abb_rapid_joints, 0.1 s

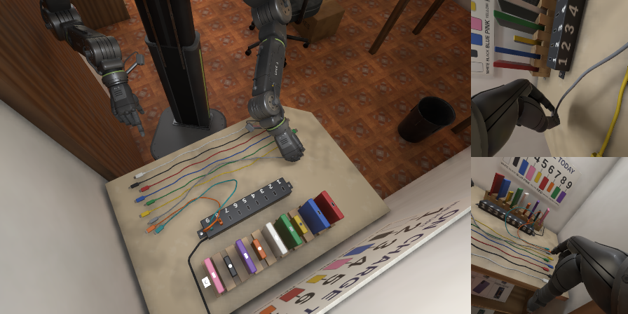R joints 7 10 -51 113 -8 -60 35, 407 81 142, 18 24 -95, 88 39 26, 60, tips 13 -11 103, 13 88 104, 5 36 63, -9 33 56, -18 33 50. L joints -11 39 0 90 -10 -60 30, 394 542 47, -20 52 -83, -92 -38 -2, 5, tips 12 -27 105, 13 -51 107, 5 -38 55, -8 -35 50, -18 -34 44. Torso joints 936. Base. Camera 763 405 759, -42 -6 -90, -16 99 1
T_ROB_R: MoveAbsJ [7.1,9.7,-51.1,112.8,-8.5,-60.4,35.1], vmax, fine, tool0;
T_ROB_R: g_MoveTo 60.1;
T_ROB_R: Set_thumb [12.7,-10.6,103.2];
T_ROB_R: Set_index [12.7,87.6,104.3];
T_ROB_R: Set_middle [5.0,36.5,62.6];
T_ROB_R: Set_ring [-8.6,33.5,55.8];
T_ROB_R: Set_little [-18.0,32.9,49.9];
T_ROB_L: MoveAbsJ [-11.1,39.1,0.0,90.3,-10.1,-59.6,29.9], vmax, fine, tool0;
T_ROB_L: g_MoveTo 4.9;
T_ROB_L: Set_thumb [11.9,-26.7,105.0];
T_ROB_L: Set_index [12.8,-50.8,106.9];
T_ROB_L: Set_middle [5.4,-37.5,55.4];
T_ROB_L: Set_ring [-8.3,-35.1,49.6];
T_ROB_L: Set_little [-18.0,-34.4,44.4];
Set_torso [936.0];
Set_base [0.0,0.0,0.0];

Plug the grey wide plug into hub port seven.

T_ROB_R: g_MoveTo 60.3;
T_ROB_R: Set_thumb [12.5,-10.3,103.3];
T_ROB_R: Set_index [12.6,89.1,104.2];
T_ROB_R: Set_middle [5.5,36.8,62.9];
T_ROB_R: Set_ring [-8.7,33.5,55.9];
T_ROB_R: Set_little [-17.7,33.0,49.8];
T_ROB_L: MoveAbsJ [-9.1,40.9,4.4,89.9,2.5,-56.5,28.5], vmax, fine, tool0;
T_ROB_L: g_MoveTo 0.0;
T_ROB_L: Set_thumb [12.9,-35.3,102.9];
T_ROB_L: Set_index [13.8,-41.8,104.5];
T_ROB_L: Set_middle [5.4,-37.5,55.5];
T_ROB_L: Set_ring [-8.4,-35.2,49.6];
T_ROB_L: Set_little [-17.8,-34.5,44.3];
Set_base [0.0,-0.1,0.0];
